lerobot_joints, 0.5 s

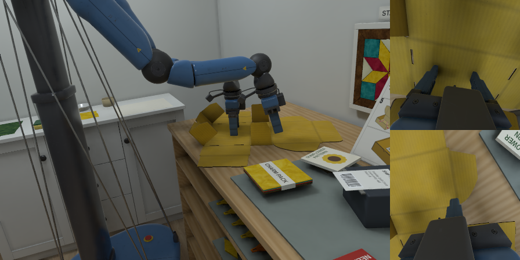R joints -7 29 61 -5 -77 20, 652 -159 54, 24 -5 -97, -22 -98 -1, 0. L joints -26 25 62 0 -87 13, 529 0 15, 0 0 -100, -23 -97 0, 80. Torso joints 780. Base. Camera 372 -1106 419, 0 94 -33, 99 -4 -10
{"right_j1.pos": -7.3, "right_j2.pos": 29.0, "right_j3.pos": 61.4, "right_j4.pos": -4.5, "right_j5.pos": -77.2, "right_j6.pos": 20.5, "right_grip.pos": 0, "left_j1.pos": -25.6, "left_j2.pos": 24.7, "left_j3.pos": 62.5, "left_j4.pos": 0.0, "left_j5.pos": -87.2, "left_j6.pos": 12.5, "left_grip.pos": 85, "t1.pos": 779.7, "forward.pos": 0.0, "left.pos": 0.0, "turn_left.pos": 0.0}

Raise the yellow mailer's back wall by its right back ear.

{"right_j1.pos": -8.0, "right_j2.pos": 21.6, "right_j3.pos": 76.3, "right_j4.pos": -5.9, "right_j5.pos": -83.2, "right_j6.pos": 20.4, "right_grip.pos": 0, "left_j1.pos": -25.4, "left_j2.pos": 25.1, "left_j3.pos": 59.7, "left_j4.pos": 0.2, "left_j5.pos": -84.9, "left_j6.pos": 12.3, "left_grip.pos": 86, "t1.pos": 778.8, "forward.pos": 0.0, "left.pos": 0.0, "turn_left.pos": 0.0}
